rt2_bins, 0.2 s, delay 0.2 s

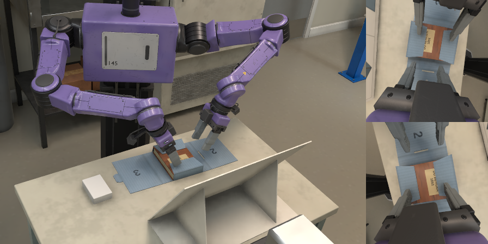R 458 130 47, -15 40 -90, 93 36 0, 85. L 429 236 75, 15 -37 -92, -93 -36 -1, 56. Camera 1600 -55 1010, -80 15 -58, 11 99 10

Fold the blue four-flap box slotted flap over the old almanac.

0 128 128 128 128 128 128 25 113 160 117 153 137 130 103
